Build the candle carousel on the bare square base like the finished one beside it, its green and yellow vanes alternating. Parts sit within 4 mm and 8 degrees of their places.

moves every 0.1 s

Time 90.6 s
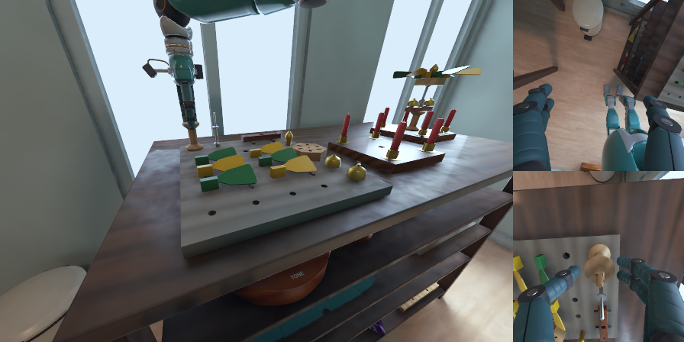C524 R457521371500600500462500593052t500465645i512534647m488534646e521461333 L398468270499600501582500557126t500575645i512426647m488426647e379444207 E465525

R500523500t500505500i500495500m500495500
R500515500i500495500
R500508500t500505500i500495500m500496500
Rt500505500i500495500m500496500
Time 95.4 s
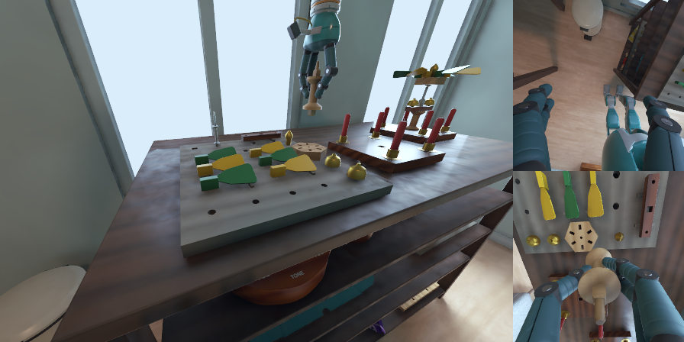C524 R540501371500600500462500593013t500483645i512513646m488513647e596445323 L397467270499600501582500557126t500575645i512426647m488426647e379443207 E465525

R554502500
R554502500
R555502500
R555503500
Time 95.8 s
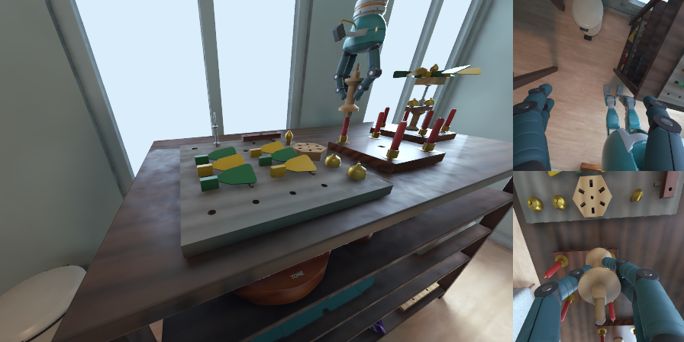C524 R564502370500600500462500593013t500483645i512513646m488513647e608443312 L397467270499600501582500557126t500575645i512426647m488426647e379443207 E465525

R555505500
R553509500
R548519501
R540529500
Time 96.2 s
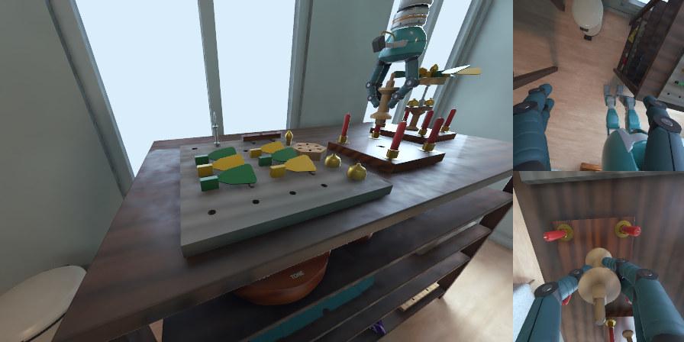C524 R586509370501600500462501593013t500483645i512513646m488513647e615441303 L397467270499600501582500557126t500575645i512426647m488426647e379443207 E465525

R524531500
R510526500i500491497
R502515500t500511496i500490496m500492497
R500505500t500509497i500492497m500494498
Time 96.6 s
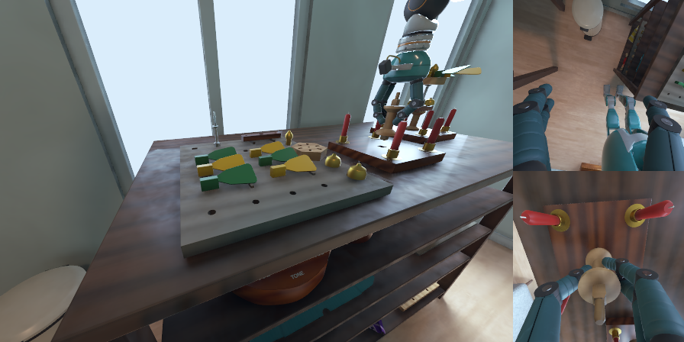C524 R591518370501600499462501593012t500483645i512513646m488513646e615441302 L397467270499600501582500557126t500575645i512426647m488426647e379443207 E465525

hold
hold
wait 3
R500506500
R499511500501501500500
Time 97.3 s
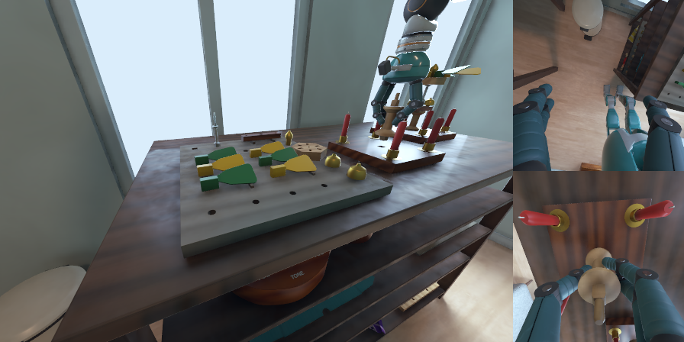C524 R591519370501600500462501593013t500483645i512513646m488513647e615441302 L397467270499600501582500557126t500575645i512426647m488426647e379443207 E465525

R499511499
R500507499
R500505500
R500504500
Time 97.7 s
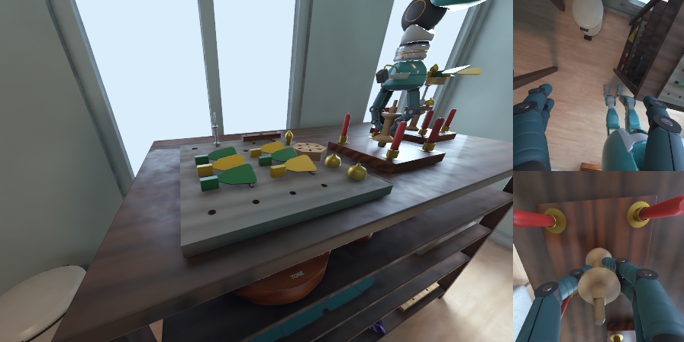C524 R591522370501600500463500593013t500483645i512513646m488513647e615441303 L397467270499600501582500557126t500575645i512426647m488426647e379443207 E465525

R500505500
R500505500
hold
hold
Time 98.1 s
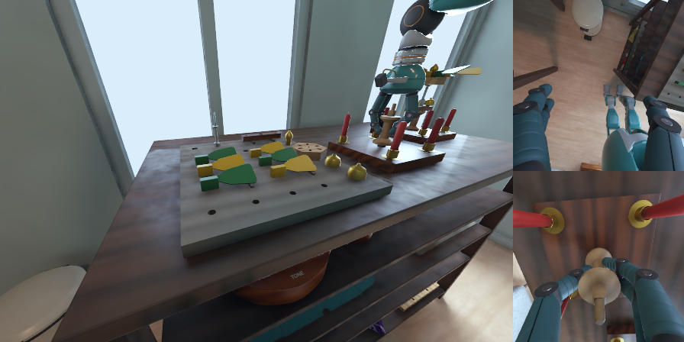C524 R591524370501600500463500593013t500483645i512513646m488513647e615441303 L397467270499600501582500557126t500575645i512426647m488426647e379443207 E465525

R500500500
hold
R500501500t500507498i500494498m500496499
R500503500t500502499i500498499m500499499
R500506500t500499500i500501500m500501500
R500506500t500498500i500502500m500502500
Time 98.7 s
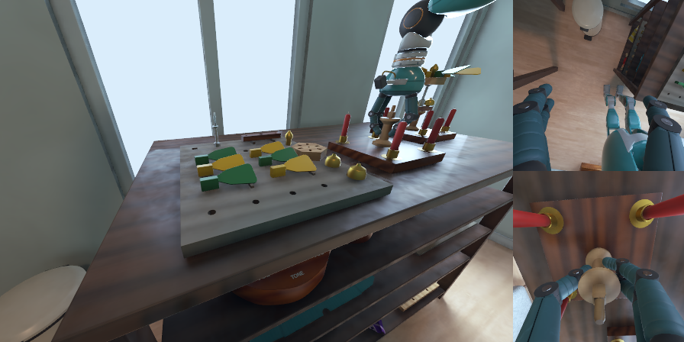C524 R591526370501600500463500593015t500482646i512514646m488514647e614441304 L397467270499600501582500557126t500575645i512426647m488426647e379443207 E465525

R500504500t500497500i500503500m500503500
Rt500496500i500504500m500504500
Rt500488500i500513500m500513500
Rt500481500i500520500m500521500
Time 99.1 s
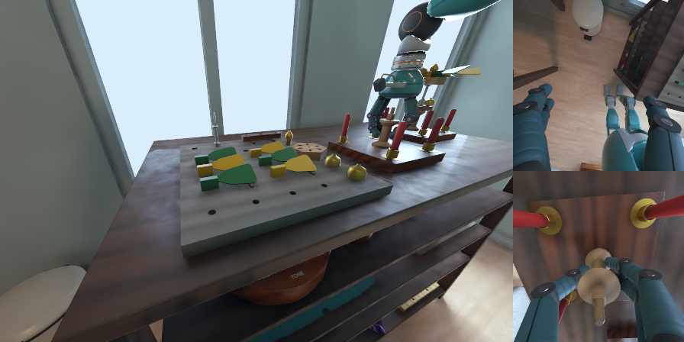C524 R591527370501600500463500593024t500477646i512519646m488519647e614442304 L397467270499600501582500557126t500575645i512426647m488426647e379443207 E465525

Rt500479500i500523500m500523500
Rt500486500
Rt500497500i500505500m500505500
R500494500t500512500i500492500m500492500
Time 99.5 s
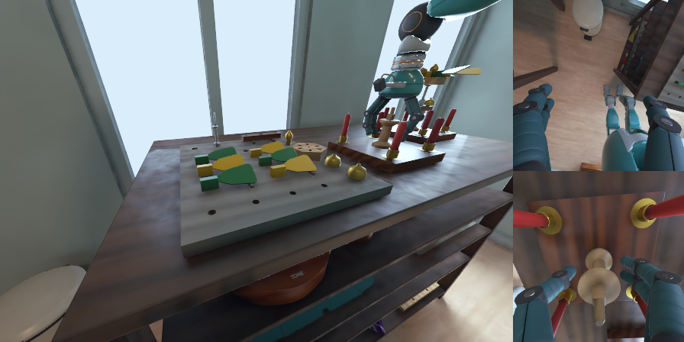C524 R591527370501600500463500593064t500458646i512539647m488540647e614442304 L397467270499600501582500557126t500575645i512426647m488426647e379443207 E465525

R500485500t500512500i500488500m500488500
R499472500t500501500i500499500m500499500
R496459501t500505498i500495499m500495499
R486457504t500503500i500496500m500496500
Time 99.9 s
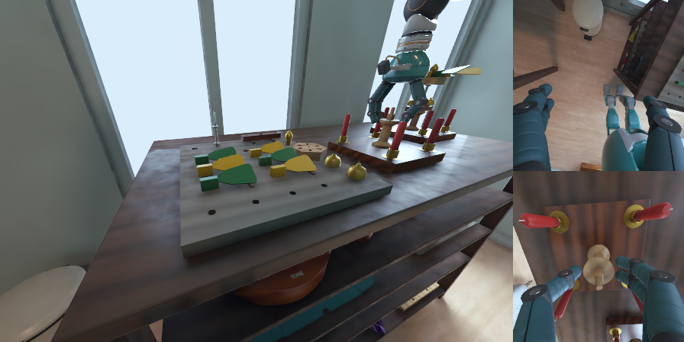C524 R590515370501600501463500593049t500466646i512532647m488533647e615440301 L397467270499600501582500557126t500575645i512426647m488426647e379443207 E465525

R473464507t500507499i500495499m500494499
R461478510t500510498i500493499m500492499
R454491512t500501500i500500501m500499500
R451502512i500500501
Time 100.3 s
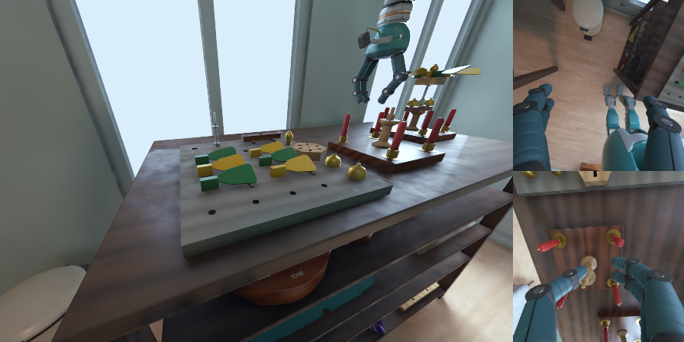C524 R575504374501600501463500593033t500476644i512526646m488525646e611442309 L397467270499600501582500557126t500575645i512426647m488426647e379443207 E465525

R450508512
R451511512m500501500e473509528
R450511512500499501500
R450510513
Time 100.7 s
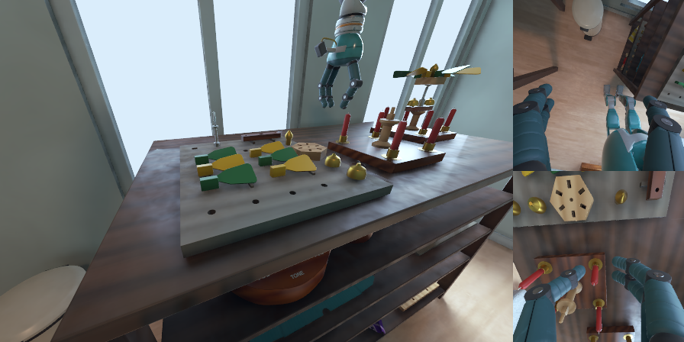C524 R553508380500600500463500593038t500472645i512527647m488527646e599446321 L397467270499600501582500557126t500575645i512426647m488426647e379443207 E465525

R451512512
R451511512
R451510512500500500500
R451511512
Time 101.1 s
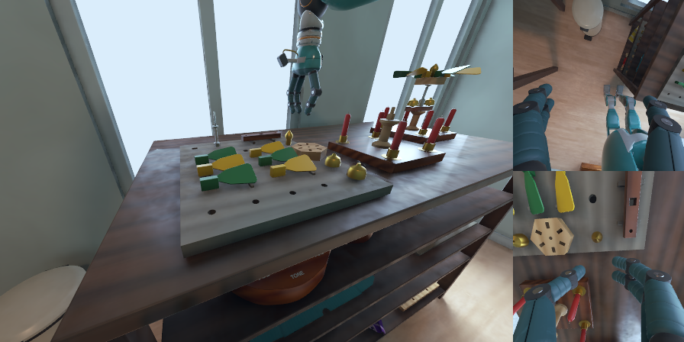C524 R532513385500600500462500593038t500472645i512527647m488527646e584451331 L397467270499600501582500557126t500575645i512426647m488426647e379443207 E465525

R451512512500499500500
R453514512
R455517511
R465520509
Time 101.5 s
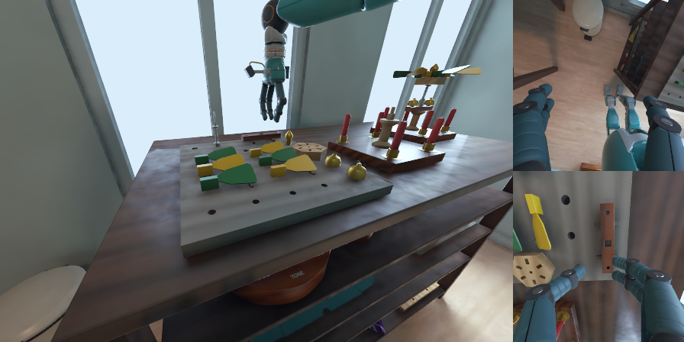C524 R511519390501600499462501592038t500472645i512527647m488527646e564457338 L397467270499600501582500557126t500575645i512426647m488426647e379443207 E465525

R479520505
R491515503
R497507501
hold
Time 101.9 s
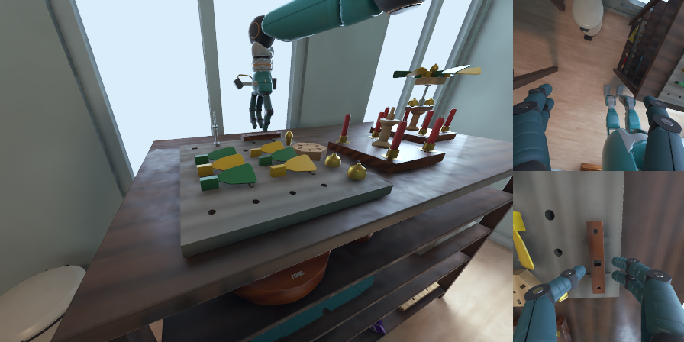C524 R505525392501600500462501592038t500472645i512527647m488527646e557461339 L398467270499600501582500557126t500575645i512426647m488426647e379443207 E465525

hold
hold
hold
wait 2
R500507499t500505500i500494500m500495500
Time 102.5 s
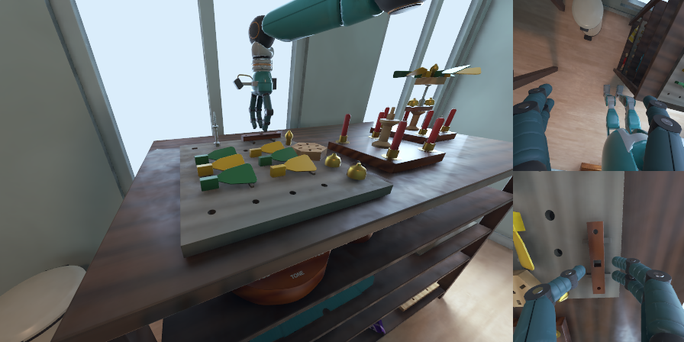C524 R505525391500600500462500592038t500472645i512527647m488527646e558461339 L397467270499600501582500557126t500575645i512426647m488426647e379443207 E465525

R501514498e501502500
R501516499
R500512500t500505500i500494500m500495500
Rt500504500i500494500m500496500
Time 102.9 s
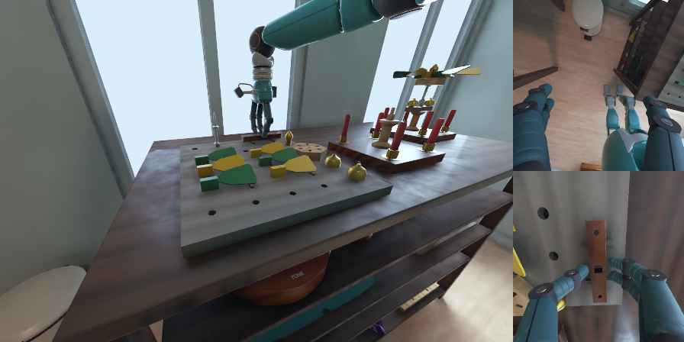C524 R505531391500600500462500592027t500477645i512521647m488522646e558463339 L397468270499600501582500557126t500575645i512426647m488426647e379443207 E465525

Rt500504500m500496500
R500500500t500504500i500494500m500495500
Rt500499500i500499499
Rt500501500i500498499m500499500
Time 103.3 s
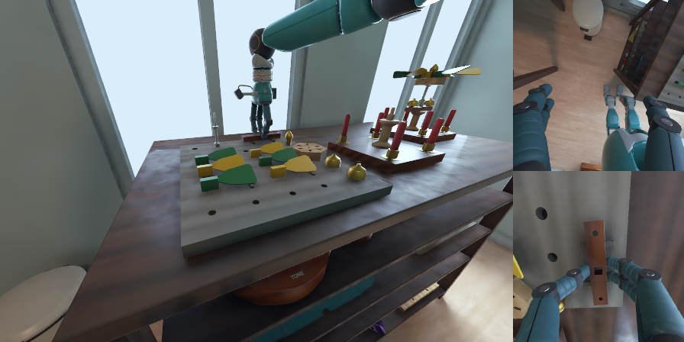C524 R505532391500600500462500592021t500480646i512518647m488518647e558463339 L397468270499600501582500557126t500575645i512426647m488426647e379443207 E465525

Rt500507498i500494498m500497499
Rt500514495i500490497m500493497
Rt500517493i500488496m500490496
Ri500488496m500490496
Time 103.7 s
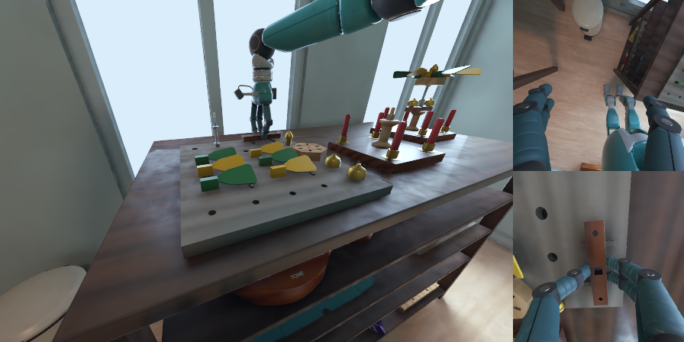C524 R505532391500600500462500592019t500481645i512517647m488518646e558463339 L397468270499600501582500557126t500575645i512426647m488426647e379443207 E465525

Rt500515494i500487495m500489496
R501498500
R503490499
R509481498
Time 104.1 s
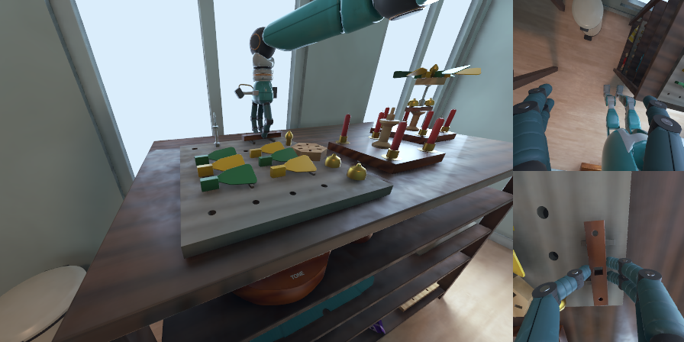C524 R506530391500600500462500592019t500482645i512517647m488518646e558462339 L397468270499600501582500557126t500575645i512426647m488426647e379443207 E465525

R522475495
R536475492
R544477489
R547481488
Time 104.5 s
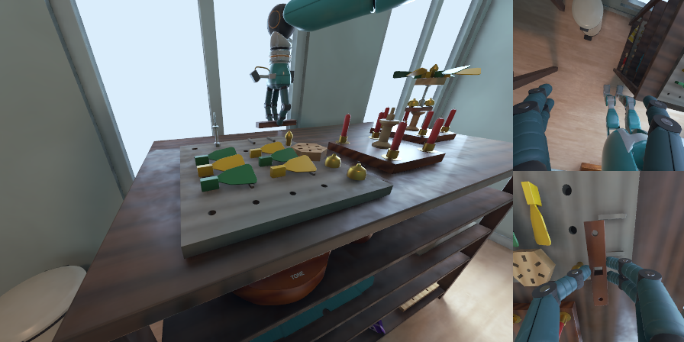C524 R519520388500600500462500592019t500482645i512517647m488518646e573456336 L398468270499600501582500557126t500575645i512426647m488426647e379443207 E465525

R547483489
R547484489
R547484489
R547484489
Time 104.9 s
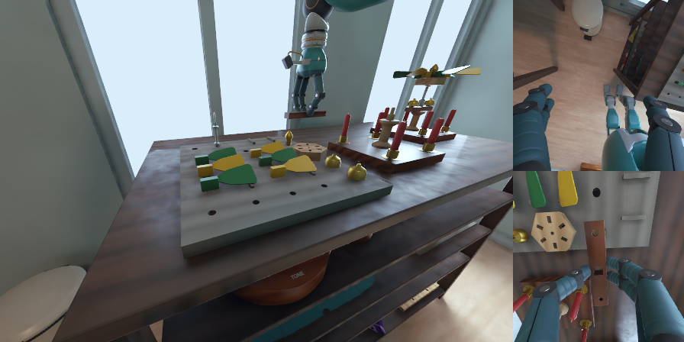C524 R540513383500600500462500592019t500482645i512517647m488518646e591451328 L397468270499600501582500557126t500575645i512426647m488426647e379443207 E465525

R547484489
R547485488
R548485489
R547484489
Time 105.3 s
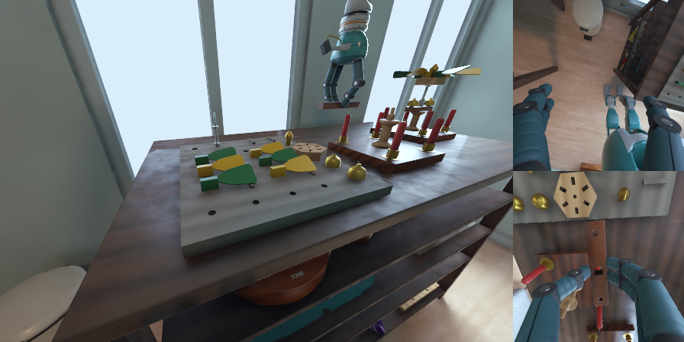C524 R561506378500600500462500592019t500482645i512517647m488518646e604445317 L397468270499600501582500557126t500575645i512426647m488426647e379443207 E465525

R547484489
R547486488
R548489489
R545494490e516496477
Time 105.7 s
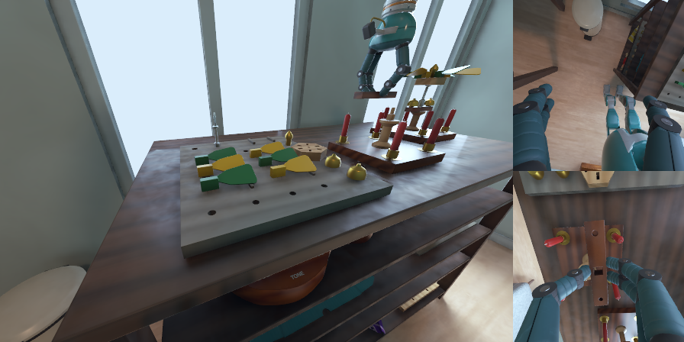C524 R581500373500600500462500592019t500482645i512517647m488518646e613441305 L397468270499600501582500557126t500575645i512426647m488426647e379443207 E465525

R532504493
R517512496
R506510498
R501503500
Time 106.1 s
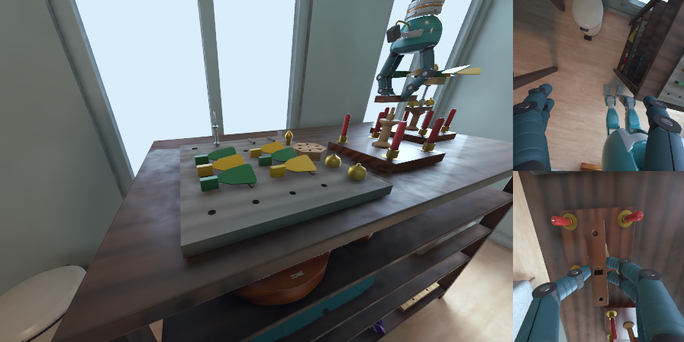C524 R590503370500600500461501592019t500482645i512517647m488518646e616440300 L397467270499600501582500557126t500575645i512426647m488426647e379443207 E465525

R500500500
hold
hold
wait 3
R500505500501501502500
